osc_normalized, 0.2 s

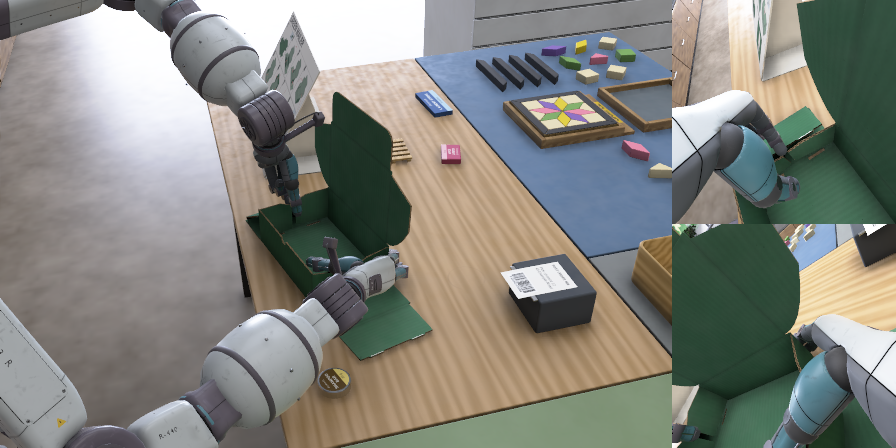R 739 -89 51, 0 93 -37, 97 -8 -21, 119, tips 21 -24 146, 30 140 148, 5 141 148. L 688 118 75, 14 -26 -96, -1 -96 26, 20, tips 22 -29 154, 23 -85 154, 8 -54 93. Base. Camera 301 -1141 941, 29 76 -58, 92 -38 -4

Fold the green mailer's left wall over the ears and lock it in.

[0.000, 0.000, 0.000, 0.000, 0.000, 0.000, -1.00, 0.009, 0.000, 0.001, 0.000, 0.000, 0.000, 0.000, 0.000, 0.000, 0.003, -0.014, -0.036, 0.216, 0.004, 0.035, 0.65, 0.000, 0.000, 0.000, 0.000, 0.000, 0.000, 0.000, 0.000, 0.000, 0.000, 0.000, 0.000]
